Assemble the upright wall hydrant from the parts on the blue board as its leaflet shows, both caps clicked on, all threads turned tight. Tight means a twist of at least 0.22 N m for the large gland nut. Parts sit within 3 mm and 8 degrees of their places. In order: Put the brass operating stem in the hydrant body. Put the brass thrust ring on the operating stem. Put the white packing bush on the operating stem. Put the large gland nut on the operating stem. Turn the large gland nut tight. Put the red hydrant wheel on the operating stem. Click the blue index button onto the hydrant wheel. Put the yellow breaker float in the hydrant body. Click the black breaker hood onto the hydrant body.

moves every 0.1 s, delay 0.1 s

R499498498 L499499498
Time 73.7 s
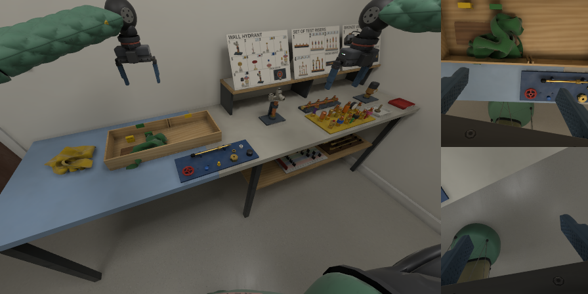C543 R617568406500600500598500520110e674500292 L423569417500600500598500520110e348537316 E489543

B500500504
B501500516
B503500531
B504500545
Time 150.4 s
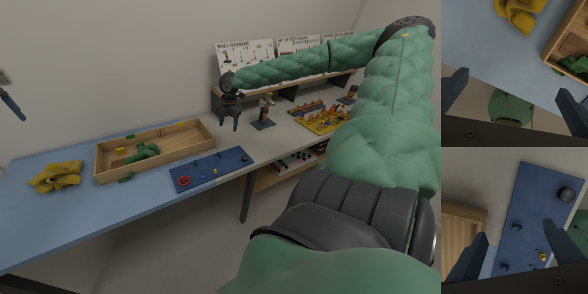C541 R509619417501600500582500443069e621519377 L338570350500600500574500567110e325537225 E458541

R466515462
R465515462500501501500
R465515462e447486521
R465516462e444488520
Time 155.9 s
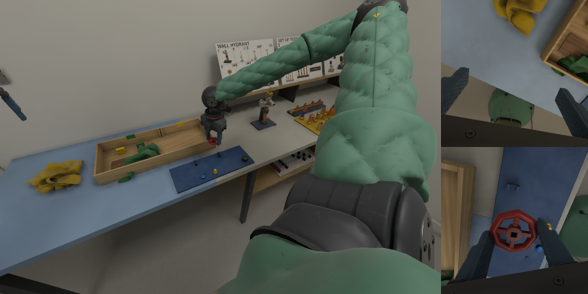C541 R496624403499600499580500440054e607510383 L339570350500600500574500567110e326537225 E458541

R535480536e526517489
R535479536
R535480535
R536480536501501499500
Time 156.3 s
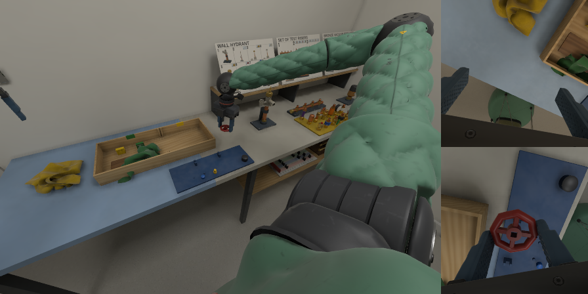C541 R510617419499600500580500439054e623520376 L338569350500600500574500567110e325537225 E458541

R536479536
R536479535
R536479535
R536479535501501499500
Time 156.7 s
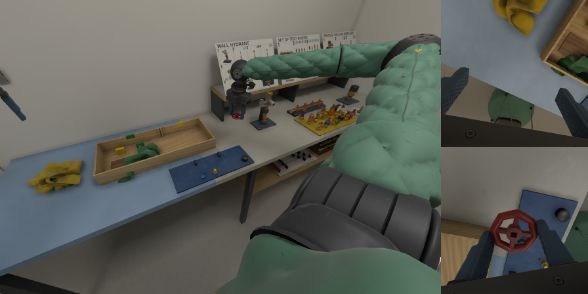C541 R524609434499600500579500439054e633530371 L338569350500600500574500567110e325537225 E458541

R537479534
R538479535500501499500
R538479535500501499500
R536479534
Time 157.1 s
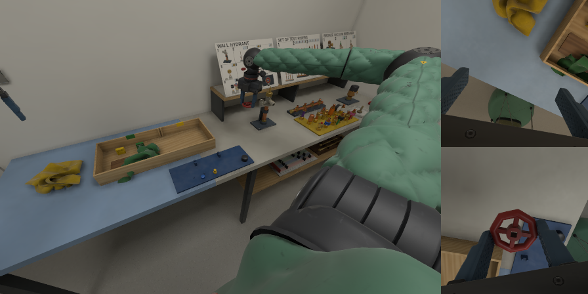C541 R539602450499600499579500438054e637536369 L338569350500600500574500567110e325537225 E458541

R536479533501501499500
R535480533
R536480534
R535482533501501499500
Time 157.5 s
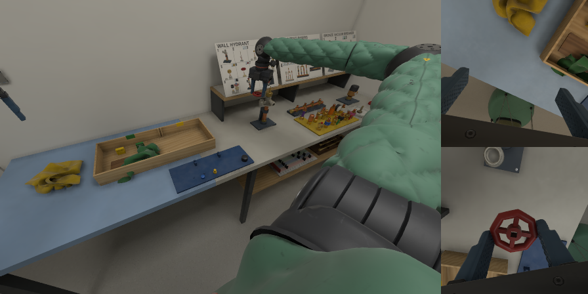C541 R553594466500600499578500438054e636533369 L338569350500600500574500567110e325537225 E458541

R533485532
R531491530501501500500
R529496527
R524499521
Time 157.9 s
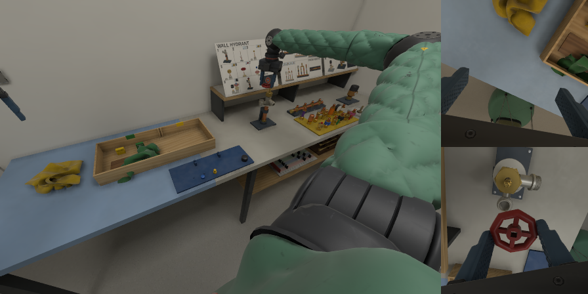C541 R567589481500600499578500437054e632527371 L338569350500600500574500567110e325537225 E458541

R517499515
R509498506
R503497500
hold
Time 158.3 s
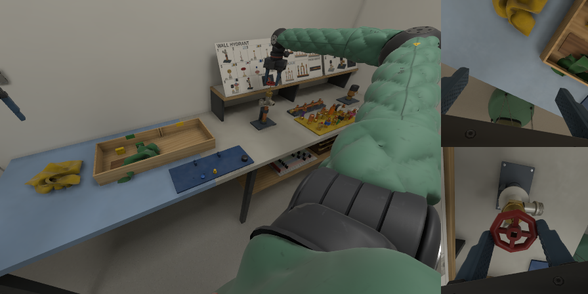C541 R574590488500600500577500437054e629525373 L338569349500600500574500567110e325537225 E458541

hold
R501503497500501500500
R501508497
R501510497500501500500
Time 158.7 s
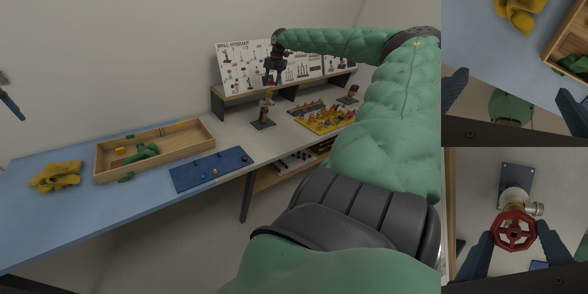C541 R574590488500600500577500436054e629525373 L338569349500600500574500567110e325537225 E458541

R501509497
R501510497
R501509497
R501505497
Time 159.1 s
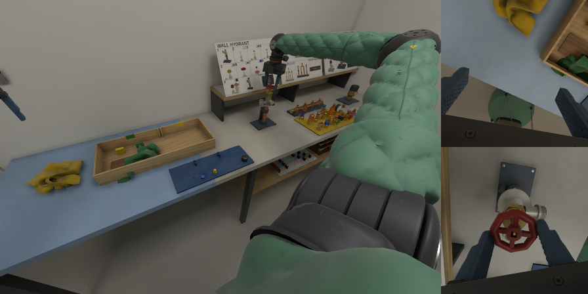C541 R574596488500600500577500436054e629527373 L338569349500600500574500567110e325537225 E458541

hold
hold
R501498497500500500514
hold
hold
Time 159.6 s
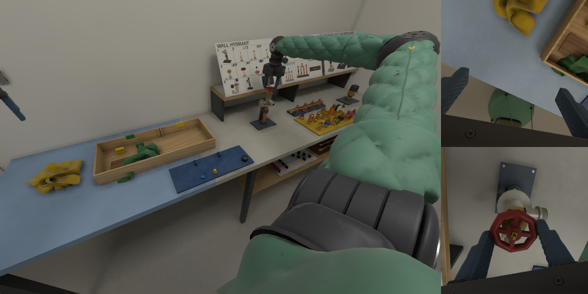C541 R574597489500600500577500436054e629528373 L338569350500600500574500567110e325537225 E458541

hold
hold
hold
R501491496
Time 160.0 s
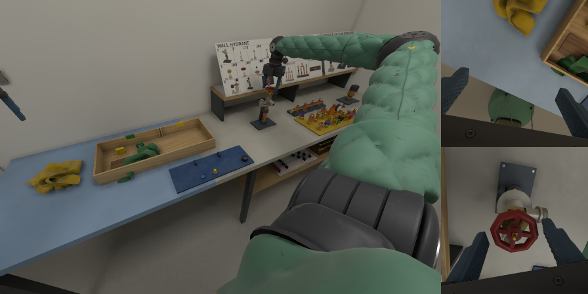C541 R574597488500600500577500436068e629528373 L338569349500600500574500567110e325537225 E458541

R501480496
R494476489
R483482475500498500500
R474493463500497500500
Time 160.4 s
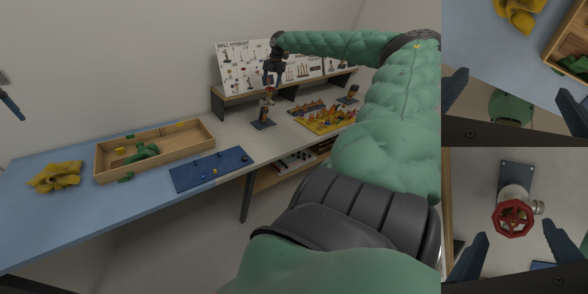C541 R572591486500600500577500436068e630527372 L338569349500600500574500567110e325537225 E458541

R472504458500498500500
R472512457500498500500
R474516458e505507497
R473517458499499500500
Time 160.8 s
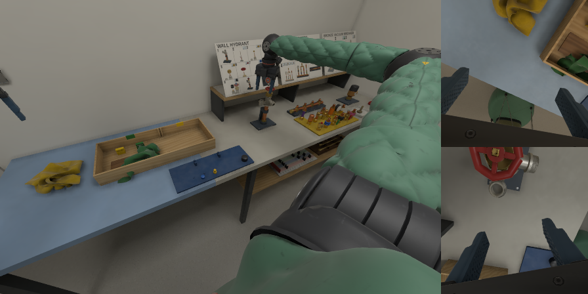C541 R559594470500600501579500439068e637536369 L338569350500600500574500567110e325537225 E458541

R472516457
R472517457500499500500e501510501
R472517458500498500500
R472517458
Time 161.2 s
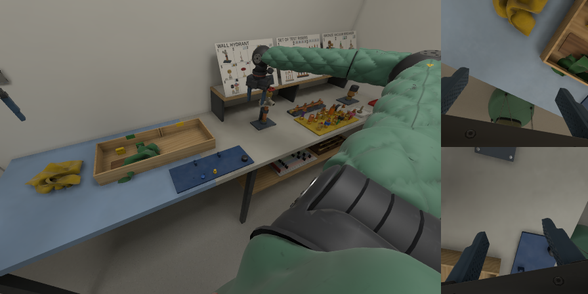C541 R546603453501600500580500440068e639537366 L338570350500600500574500567110e325538225 E458541

R472518459
R474515462500499501500
R479512468500498501500
R484509473e495517507
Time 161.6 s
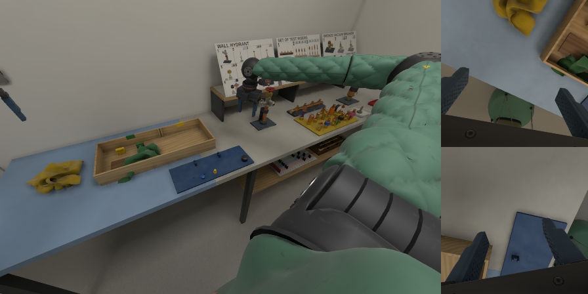C541 R534610438501600500581500441068e639538367 L338570350500600500574500567110e325537225 E458541

R484510473e491498508
R478512468500499500500e486489511
R472515463e484488513
R470518460500499501500
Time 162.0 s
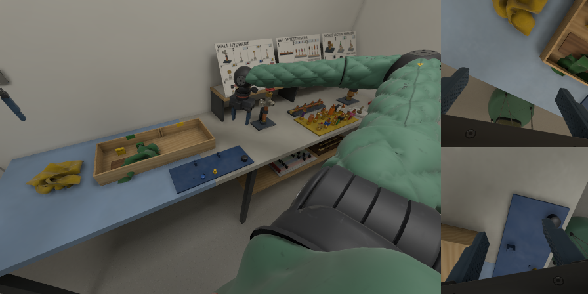C541 R525616426501600501582499442068e637537369 L338570350500600500574500567110e325537225 E458541

R470517460500498501500
R470518459
R471517460
R470517460499499501500
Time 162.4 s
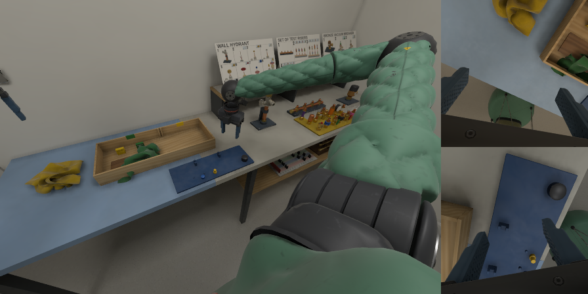C541 R512624410501600501583500444068e628528374 L338569350500600500574500567110e325537225 E458541

R470517461499498501500
R470518460
R470517461500499500500
R470517461500499500500
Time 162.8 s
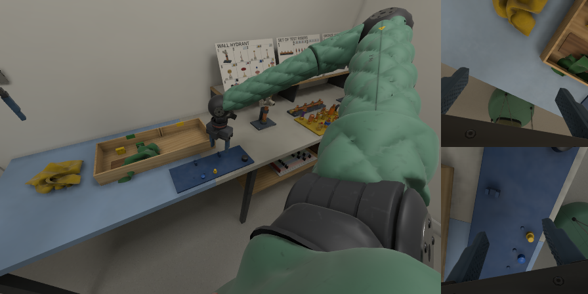C541 R499632393501600500584500445068e612516382 L338570350500600500574500567110e326537226 E458541

R470517461500498501500
R471517461e443493521
R474515465e443495518
R480512473500499500500e448491514
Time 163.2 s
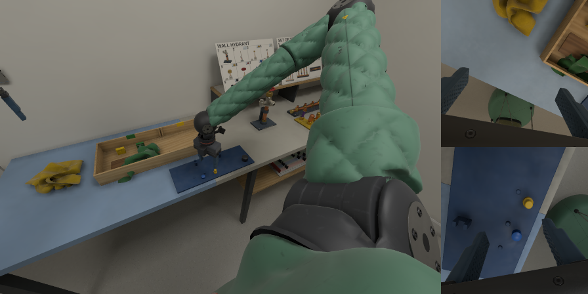C541 R487640377500600500585500447068e591510391 L339570350500600500574500567110e326537226 E458541

R486507482e460492509
R493502490e477497505
Re490501503
hold
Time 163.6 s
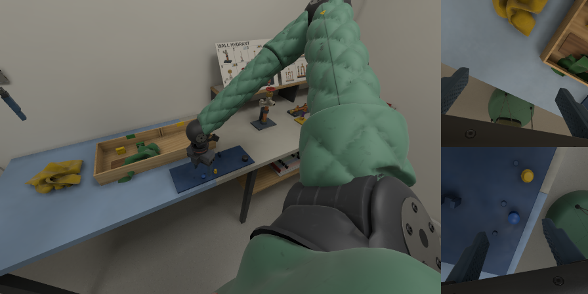C541 R482643371501600501585500448068e577507394 L339570350500600500574500567110e326537226 E458541

hold
R500507499500500500463
R500514499
R500519499
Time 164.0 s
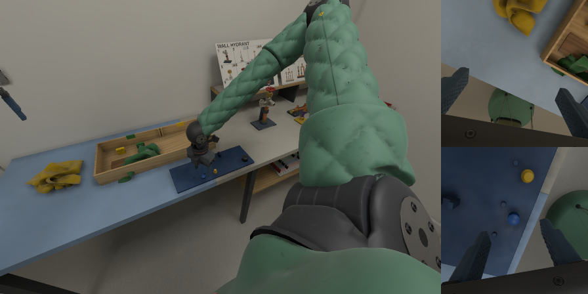C541 R482646371500600500585500448052e576508395 L339569350500600500574500567110e326537226 E458541

R500519499
R500516499
R501512499
R501505499
